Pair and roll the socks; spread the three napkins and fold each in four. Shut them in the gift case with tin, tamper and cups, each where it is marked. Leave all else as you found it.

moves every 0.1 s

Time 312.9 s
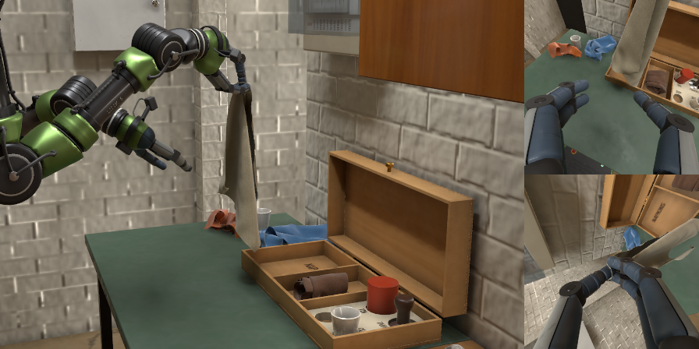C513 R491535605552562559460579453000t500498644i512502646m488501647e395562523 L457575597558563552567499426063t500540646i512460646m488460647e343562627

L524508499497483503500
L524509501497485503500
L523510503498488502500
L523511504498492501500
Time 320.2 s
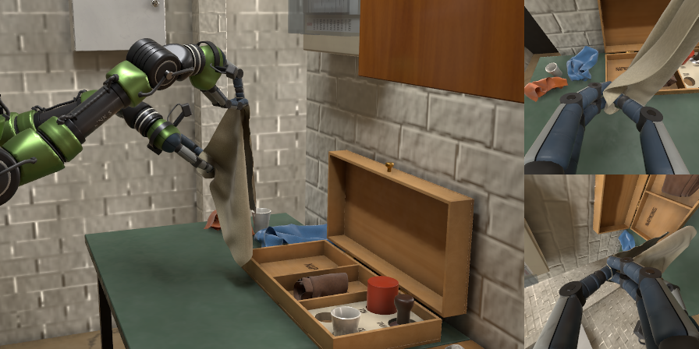C513 R490542599553562558458579455000t500498644i512502646m488501647e388562518 L471581619573562527523514404000t500504646i512495647m488495648e341562623

R499508492 L495491514517516503500
R498508492499501501500 L495491514517515503500
R498508493 L495491514518515503500
R499508493499501500500 L495490513518515503500
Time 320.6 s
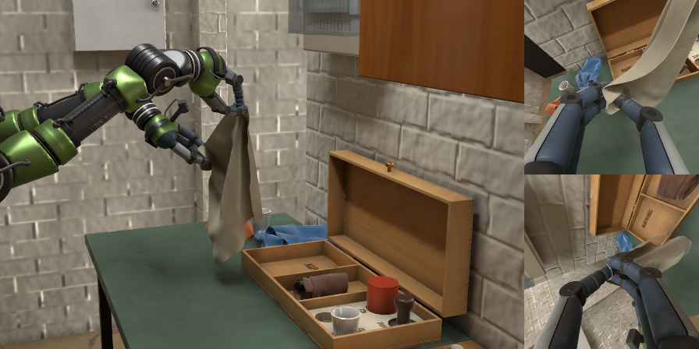C513 R490545596553563557457578454000t500498644i512502646m488501647e386562517 L469578624576559526504535406000t500503646i512495647m488495648e343562622

R499508493 L496490513518515504500
R499509493500501500500 L497490513517515504500
R498509493 L497490512517515503500
R498509493500502500500 L497490512517515503500
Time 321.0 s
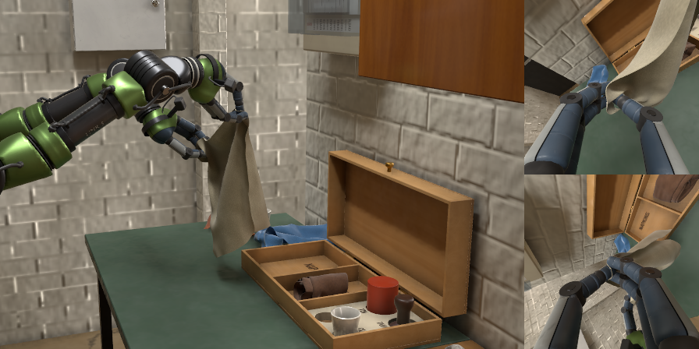C513 R490548594554563556457578455000t500498644i512502646m488501647e383562516 L469575628579557523487552416000t500503646i512495647m488495648e346562622

R498508493 L497490510518515502500
R498509494 L497489510518514502500
R498509494499501501500 L497489510518514502500
R498509494 L498489509518514501500
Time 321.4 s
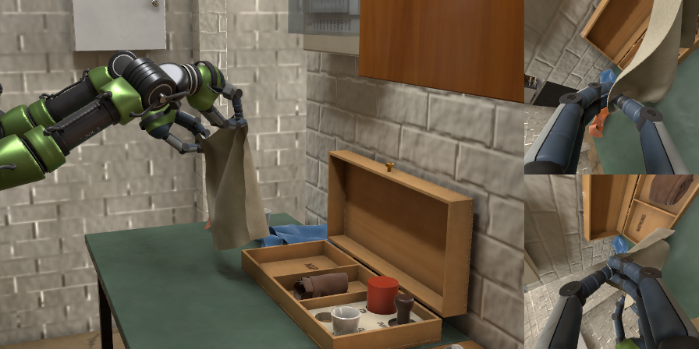C513 R489552592554563555456578455000t500498644i512502646m488501647e381562515 L468571632581554521472568432000t500503646i512495647m488495648e348562622

R498509494 L498490509518515501500
R498510494500501500500 L499489509518515501500
R497510494 L499489509518515501500
R497510494500501500500 L499488508518515501500
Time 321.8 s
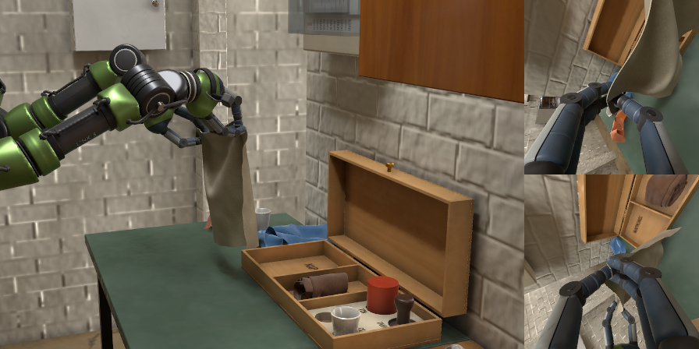C513 R489555590555563555455577455000t500498644i512502646m488501647e379561513 L468568635584551517461580454000t500503646i512495647m488495648e350562622

R497510495499501500500 L499488508518515501500
R498510495 L499488507518514501500
R498510495500501500500 L500488507517514501500
R497510495500501501500 L500488506517514501500
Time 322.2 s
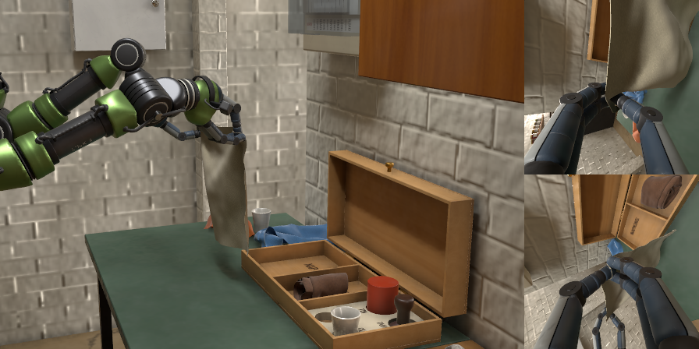C513 R489559588555564554455577455000t500498644i512502646m488501647e376561513 L468564637586549513455586478000t500503646i512495647m488495648e352562623

R497509495 L500489506515512500500
R498507496500501500500 L499492504512510500500
R499504498500501500500 L499495502
hold
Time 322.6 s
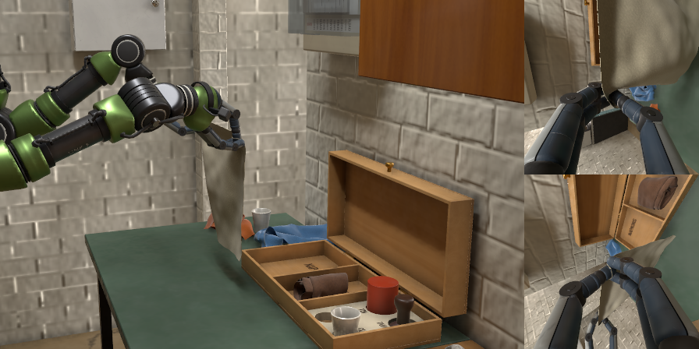C513 R488561587555564553454577456000t500498644i512502646m488501647e375561512 L468561638588547509453588494000t500503646i512495647m488495648e354562623

R499500499
L499499500501500500500
hold
hold
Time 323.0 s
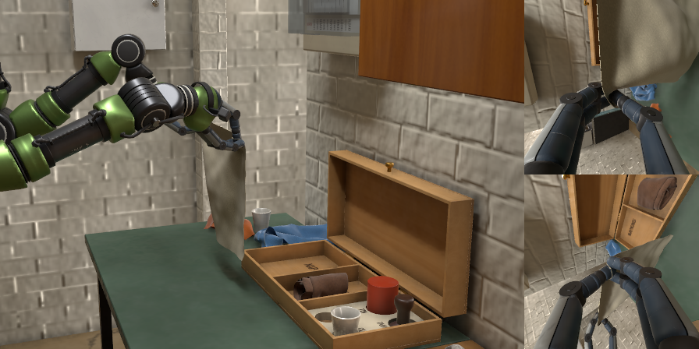C513 R488561587555564553454577455000t500498644i512502646m488501647e375561512 L469561639588547510453588495000t500503646i512495647m488495648e354562623

hold
hold
hold
hold
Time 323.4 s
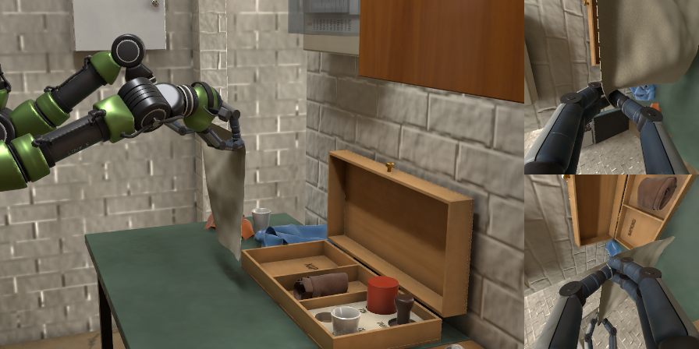C513 R488561587555564553454577455000t500498644i512502646m488501647e375561512 L468561639588547510453588495000t500503646i512495647m488495648e354562623

hold
hold
hold
hold
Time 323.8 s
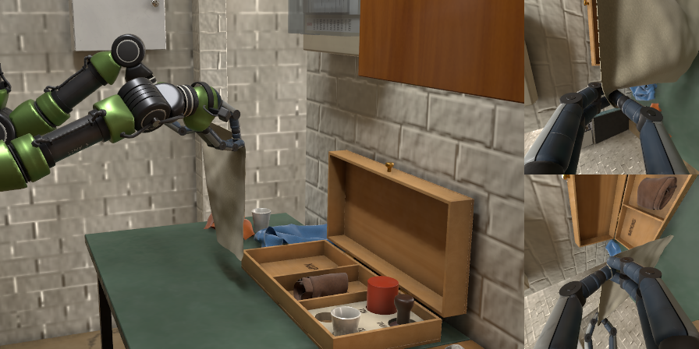C513 R488561587555564553454577455000t500498644i512502646m488501647e375561512 L469561639588547510453588495000t500503646i512495647m488495648e354562623

hold
hold
hold
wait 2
R502503501 L503503501
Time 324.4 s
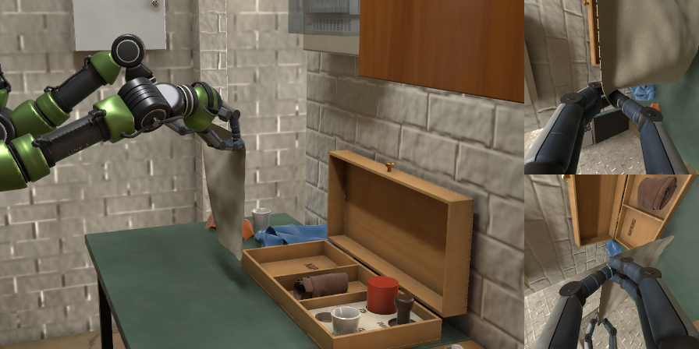C513 R488561587555564553454577455000t500498644i512502646m488501647e375561512 L468561639588547510453588495000t500503646i512495647m488495648e354562623

R506507503 L507507503
R512514505 L512514505
R516519506 L514520506
R516524506499500500500 L515524506500501501500
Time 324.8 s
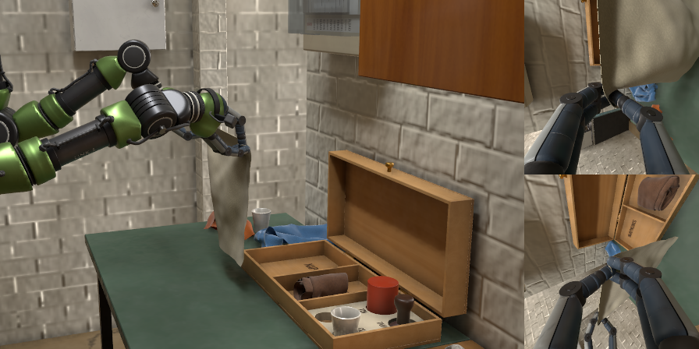C513 R492565589555564553454577455000t500498644i512502646m488501647e377561513 L472565640588547510453588495000t500503646i512495647m488495648e355562623

R514526505 L514526505
R510528504499500501500 L511528504
R507529502 L507529503500500501500
R500529499499500501500 L499529500
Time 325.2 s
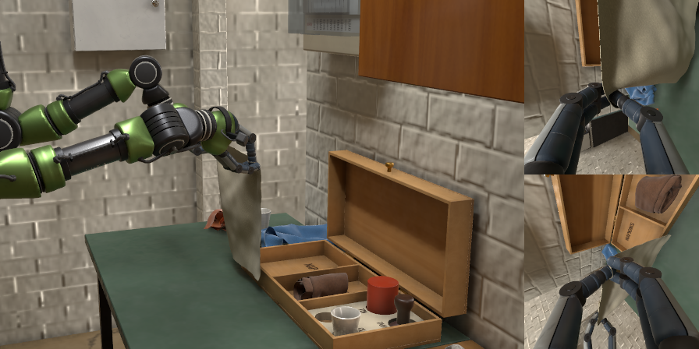C513 R496575590554565553453576455000t500498644i512502646m488501647e380562515 L477575642587548509452587495000t500503646i512495647m488495648e357562624

R493527497499500501500 L493527498500500502500
R484524494498500502500 L485524495500500503500
R478521492498499502500 L479520492
R475517490498499502500 L475517491500500502500
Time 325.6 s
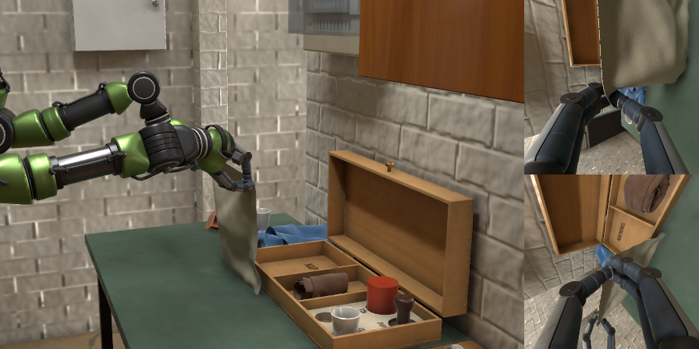C513 R492584589553567552452574453000t500498644i512502646m488501647e377561513 L473584640586551509449586495000t500503646i512495647m488495648e352562623

R474516490 L474515490500500502500
R474516490498499502500 L475516490500500503500
R474518490 L476517490499501503500
R475519490498499502500 L477518491499501503500
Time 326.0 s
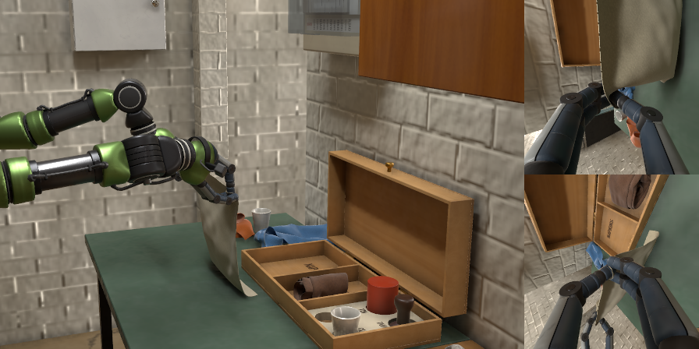C513 R484589586551569551451572451000t500497644i512502646m488501647e370559509 L465589637584553509447585495000t500503646i512495647m488495648e343562622

R475519490498499502500 L477519491499502503500
R475520490 L476520491500502504500
R475519491498499502500 L476519491500502504500
R476520491 L476519491500502504500
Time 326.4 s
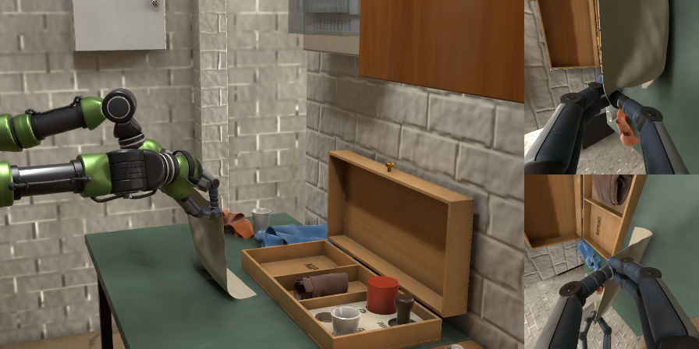C513 R476596582549571550450570449000t500497644i512502646m488501647e364557506 L457596634582557507443582495000t500503646i512495647m488495648e336561621

R476520491498498502500 L476520491500502503500
R476521491 L477520492500502503500
R477521491498498502500 L477521492500502504500
R477521491 L478520492500502504500
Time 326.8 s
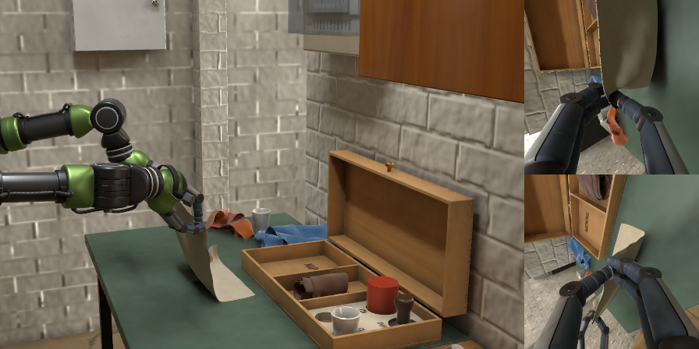C513 R468603580547573549450568447000t500497644i512502646m488501647e359555503 L450603631580560505440580497000t500503646i512495647m488495648e330560620

R477521491498499502500 L477521492500502504500
R477522491498498502500 L478522492500502504500
R478522491497498502500 L478522492500502504500
R479522491497498502500 L479522492500502503500
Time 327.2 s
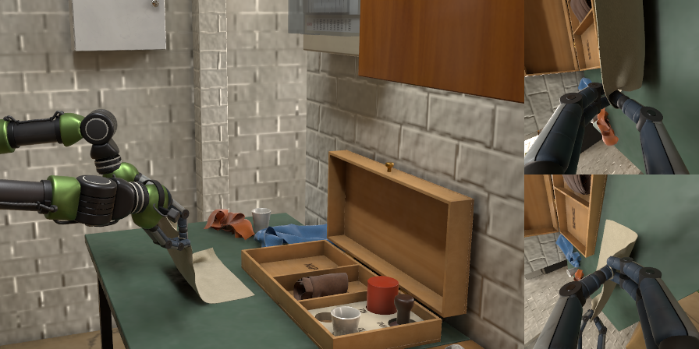C513 R460611577544576548449566444000t500497644i512502646m488501647e355553500 L442611628577564503436577498000t500503646i512495647m488495648e324558621

R479523492497498503500 L479523492500503503500
R479523492497497503500 L480523492500503503500
R479523492497497503500 L480523492500503504500
R479524492 L480523493500502504500
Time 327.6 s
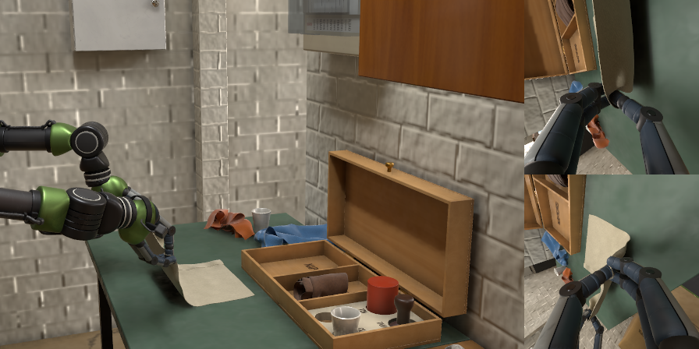C513 R453619574540579547449562440000t500497644i512502646m488501647e352552499 L435619626575566501434575500000t500503646i512495647m488495648e320557621

R479523492498498502500 L480523493499502504500
R479523492497497502500 L479523493499503504500
R478522492497497503500 L479522492500503504500
R478523492497497503500 L479522492500503504500
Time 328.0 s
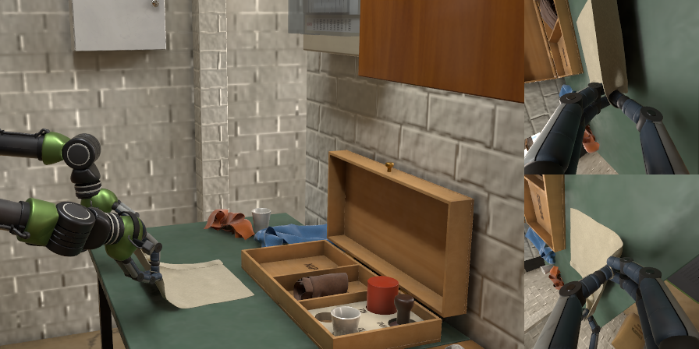C513 R446626571537581546449559437000t500497644i512502646m488501647e350551497 L428626623572570499430572501000t500503646i512495647m488495648e317556622

R477523491497497502500 L479522492500503504500
R478522491498497502500 L479522492500503504500
R477522491498497502500 L479521492500503505500
R478521491498497502500 L479521492500503505500
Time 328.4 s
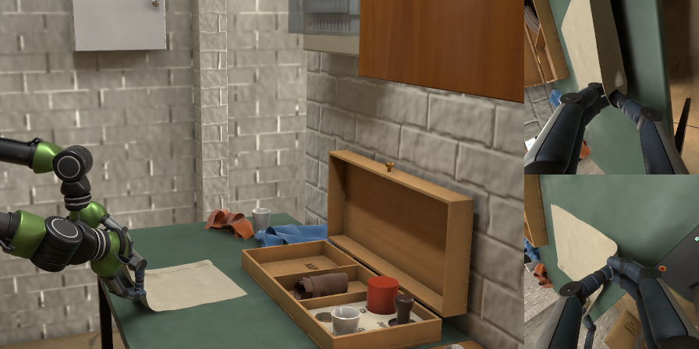C513 R438634568534583545450556434000t500497644i512502646m488501647e349550496 L421634620568573496427568504000t500503646i512495647m488495648e314555623

R477520492497497502500 L480519493500502505500
R480516493 L482516494501501504500
R484513494498498501500 L486512495501501503500
R491507496 L492507497
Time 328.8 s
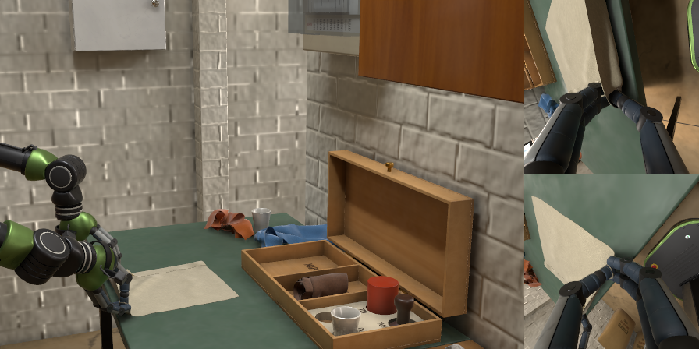C513 R431640565531585543451553431000t500497644i512502646m488501647e348549494 L415640618565576496424565506000t500503646i512495647m488495648e313554625

L496504498500500501500
hold
hold
L500500500
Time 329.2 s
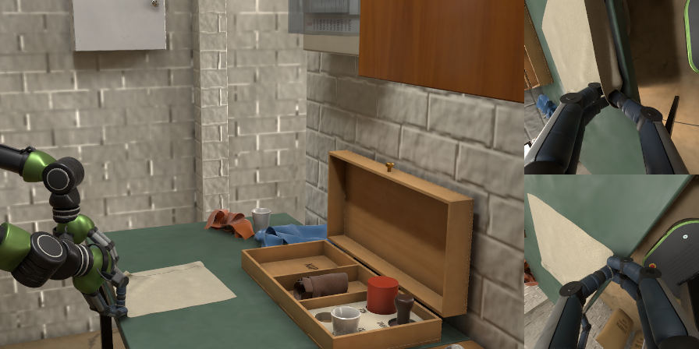C513 R430641565531585543451553431000t500497644i512502646m488501647e348548494 L414641618564577496423564506000t500503645i512495647m488495648e312554626

hold
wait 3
R500501500
R500501501
hold
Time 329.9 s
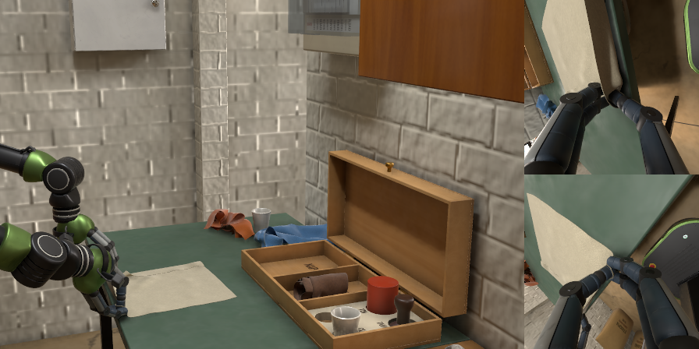C513 R430641565531585543451553430000t500498644i512502646m488501647e348549494 L414641618564577496423564505000t500503645i512495647m488495648e312554626

hold
hold
hold
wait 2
R500499499t500518489i500485492m500484490 L498499500t500479487i500516491m500520489
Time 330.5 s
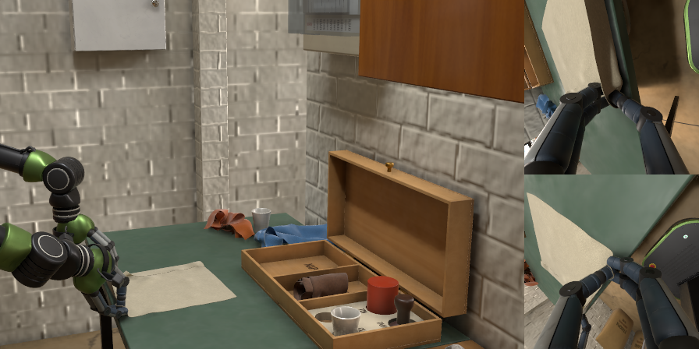C513 R430641565531585543451553430000t500498644i512502646m488501647e348549493 L414641618564577496423564505000t500503645i512495647m488495648e312554626

R499499498t500504496i500497497m500497496 L495497499t500493494i500504496m500506495
R497498496t500488501i500511500m500512500 L492497499t500511499i500491499m500491499
R495498494t500483502i500516501m500518501 L490497499t500515500i500487500m500488499
R494498493t500480503i500517501m500519500 L489499499t500519501i500486500m500486499
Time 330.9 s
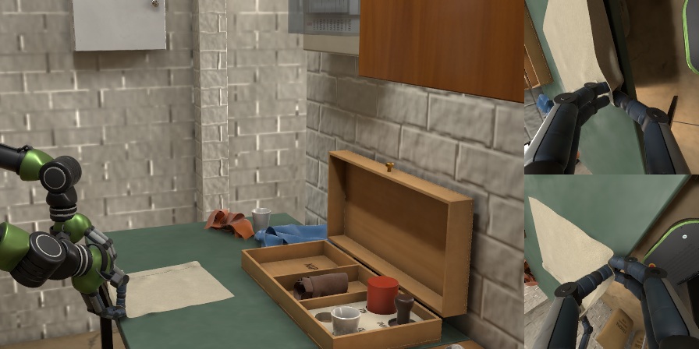C513 R430641564531585543451553431002t500490644i512510646m488509647e347548494 L412640617564577496423564506004t500510644i512489646m488489647e310553626

R494500493t500487502i500511501m500512500 L488501498t500512501i500491501m500491500
R494503493t500496500i500504500m500504499 L488505497t500504501i500496501m500496500
R495504494 L487509497
R496506494i500499500m500499500 L487511497i500501500
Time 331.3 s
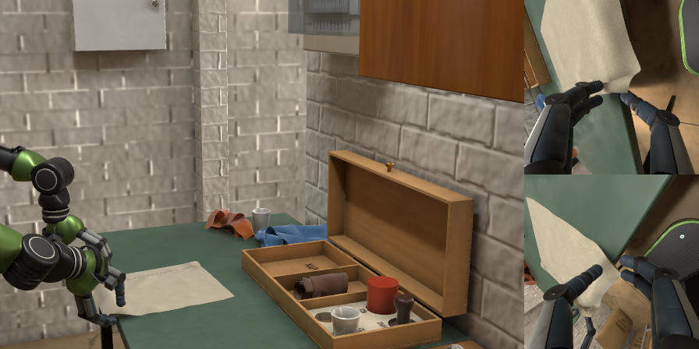C513 R428641562531585543451553431024t500479645i512520647m488520646e344547496 L408641617564577496423564506023t500521646i512480647m488481647e308552628

R496505494t500501500 L487511497
R496505494 L487508497
R496504494 L486505497
R496503494 L486502496
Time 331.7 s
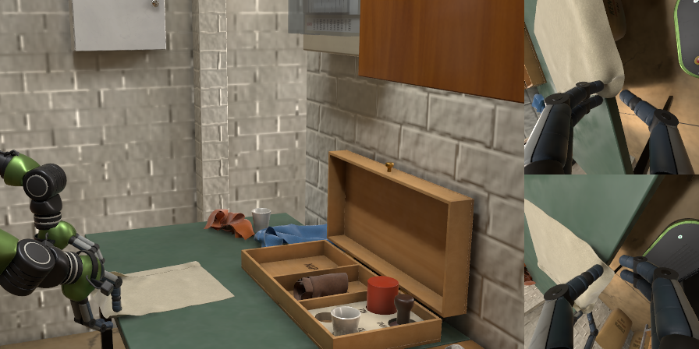C513 R426643560531585543451553431022t500480645i512519647m488519646e341547501 L403644616564577496423564506022t500520646i512481647m488481647e306551630

R496501495 L486500496
hold
R498500498 L495500499
hold
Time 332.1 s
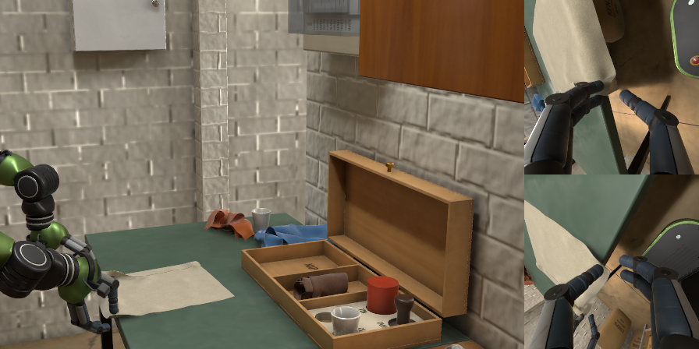C513 R425643559531585543451553430022t500480645i512519647m488519646e339546505 L400644615564577496423564506022t500520646i512481647m488481647e304549633

hold
hold
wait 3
L501500499
hold
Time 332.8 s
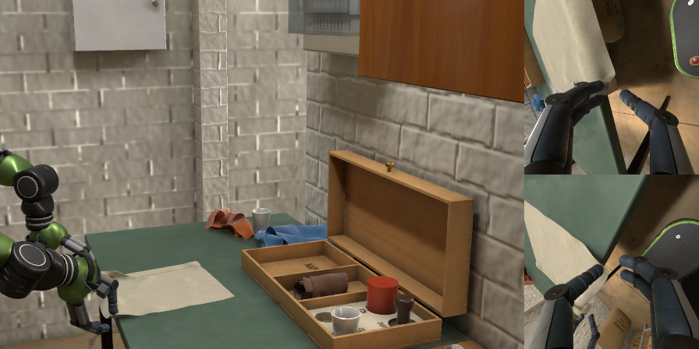C513 R425643558531585543451553431022t500480645i512519647m488519646e339546506 L399644615564577496423564506022t500520646i512481647m488481647e304549634

hold
L501500500
hold
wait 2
R501493500500499501500t500505500i500495500m500496500 L499493501500497501500t500495500i500505500m500505500
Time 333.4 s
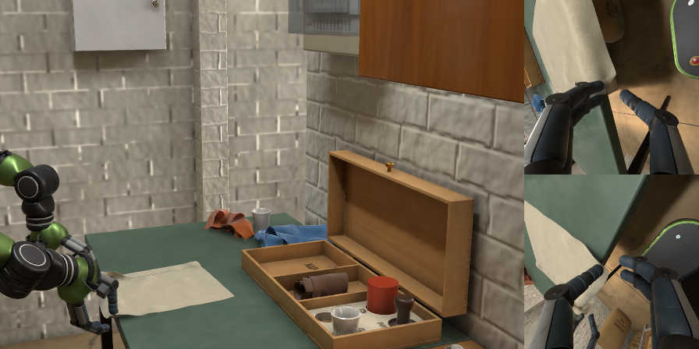C513 R425643558531585543451553430022t500480645i512519647m488519646e339546506 L400644615564577496423564505022t500520646i512481647m488481647e304549633

R501486499499498501500 L498486502500494502500
R501479499498496501500m500496500 L497478502499489503500t500498500i500501500m500502500
R501475500497494502500t500503499i500498499 L497473503497484504500t500494498i500504499m500504499
R503476502496492502500t500507497i500495498m500495498 L501473504495481505500t500499500i500501500m500502500
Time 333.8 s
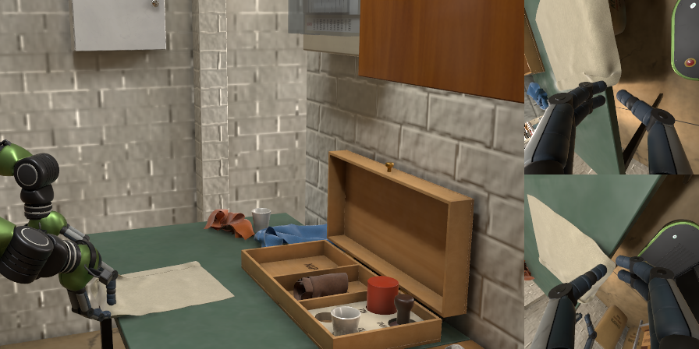C513 R425636558527586543454550427012t500485645i512514646m488515646e336544509 L399637616561579503421561493012t500514645i512485646m488485646e302548635

R505479504496491502500t500501500i500499500m500499500 L504476505493479506500
R507483507496490502500t500503499i500497499m500498499 L509480505491479506500
R510485509497490502500t500504499i500496499m500496499 L512482505491479505500
R512487511497489501500t500497501i500502501m500501501 L515483506491479505500
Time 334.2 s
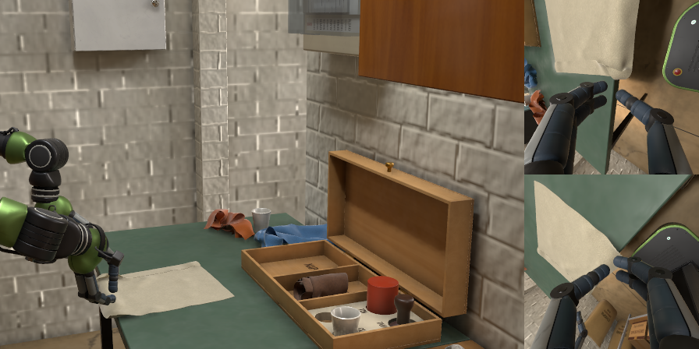C513 R427630561520589541462546420004t500490643i512510645m488512645e336545508 L401630618554584509422554468012t500515646i512486647m488486647e303549629

R514488513497489501500 L517485507491479505500
R516489516497489501500t500495502 L519486509491479505500
R516490517497490502500 L521488509491479505500
R516491517497490502500 L521490509491479505500
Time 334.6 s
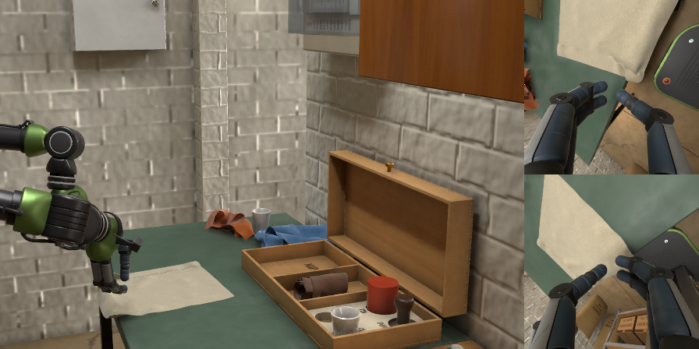C513 R432627566514591540472542414012t500485645i512514647m488514647e343549506 L407626621546588513430545444012t500515646i512486647m488486647e308552622

R516493517497490501500 L522491509491479505500
R515495517496489501500 L522493509491479505500
R515496516496489501500 L522495509491479505500
R514497515497489501500 L522497508490480506500
